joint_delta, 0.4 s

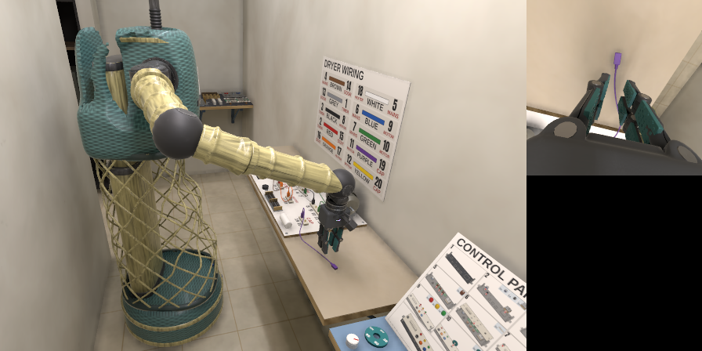R joints 91 71 67 93 93 67 94, 693 -563 916, -1 6 -100, -96 -28 0, 26. Torso joints 797. Base. Camera 442 -1426 1589, 3 89 -45, 100 -2 3

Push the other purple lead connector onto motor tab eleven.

R496500498499500489517500 B500500500
